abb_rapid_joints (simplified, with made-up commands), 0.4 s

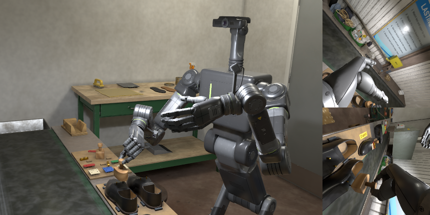R joints 33 16 -28 108 28 -69 -53, 554 -78 176, 71 -16 -68, 24 97 2, 9, tips 15 29 124, 16 61 125, 7 45 62, -10 43 56, -22 42 51. L joints 52 28 -1 94 66 -77 80, 589 212 445, 24 -96 -12, -92 -26 29, 96, tips 15 12 123, 21 -106 124, 4 -106 125, -13 -107 122, -28 -104 102. Torso joints 378. Base. Camera 1312 908 688, -67 -70 -24, -73 68 4
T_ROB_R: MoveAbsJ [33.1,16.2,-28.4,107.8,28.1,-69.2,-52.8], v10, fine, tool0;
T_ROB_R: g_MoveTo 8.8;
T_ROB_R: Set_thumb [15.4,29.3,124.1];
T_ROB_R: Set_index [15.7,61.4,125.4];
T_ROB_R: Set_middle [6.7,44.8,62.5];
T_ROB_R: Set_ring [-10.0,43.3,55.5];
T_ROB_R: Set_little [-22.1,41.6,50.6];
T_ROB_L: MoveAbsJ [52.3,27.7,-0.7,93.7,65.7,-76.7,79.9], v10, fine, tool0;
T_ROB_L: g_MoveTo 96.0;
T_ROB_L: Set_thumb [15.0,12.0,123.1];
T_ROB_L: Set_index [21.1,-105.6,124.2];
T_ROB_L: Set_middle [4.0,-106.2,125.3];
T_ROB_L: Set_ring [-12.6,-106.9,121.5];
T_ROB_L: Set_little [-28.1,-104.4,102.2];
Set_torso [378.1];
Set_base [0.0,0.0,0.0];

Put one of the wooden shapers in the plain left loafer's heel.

T_ROB_R: MoveAbsJ [39.2,12.4,-38.6,100.1,23.1,-64.8,-44.8], v200, fine, tool0;
T_ROB_R: g_MoveTo 0.0;
T_ROB_R: Set_thumb [18.4,46.3,119.1];
T_ROB_R: Set_index [17.9,44.4,119.3];
T_ROB_R: Set_middle [6.7,44.8,62.4];
T_ROB_R: Set_ring [-10.1,43.5,55.4];
T_ROB_R: Set_little [-21.6,41.6,51.0];
T_ROB_L: MoveAbsJ [52.2,27.7,-0.7,93.9,65.7,-76.7,79.9], v10, fine, tool0;
Set_base [-0.3,-0.1,0.0];
